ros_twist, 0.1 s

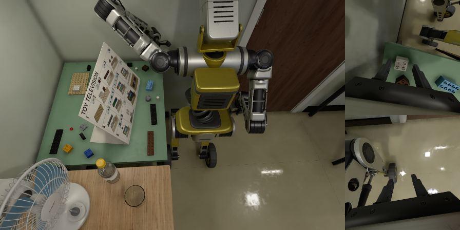R 90 -281 521, 0 0 -100, 18 -98 0, 48. L 313 251 787, 0 0 -100, -100 -5 0, 56. Base. Camera -581 232 1677, 51 -6 -86, -6 -100 4

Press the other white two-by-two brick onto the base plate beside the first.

right_twist: {linear: {x: 0.000, y: 0.000, z: 0.000}, angular: {x: 0.00, y: 0.00, z: 0.00}}
right_gripper: {position: 0.048}
left_twist: {linear: {x: 0.000, y: 0.001, z: -0.023}, angular: {x: 0.00, y: 0.00, z: 0.00}}
left_gripper: {position: 0.056}
cmd_vel: {linear: {x: 0.000, y: 0.000}, angular: {z: 0.00}}
